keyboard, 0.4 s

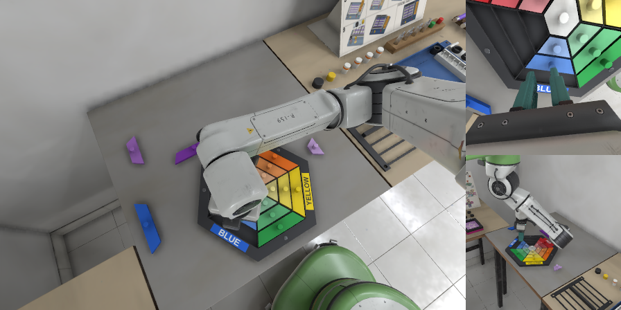R 4 545 94, 0 100 0, 98 0 -19, 25. Base. Head -45 66. Camera 607, 0 91 41, 100 0 0

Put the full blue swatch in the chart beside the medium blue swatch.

> a93 r5 s9 e5 z11
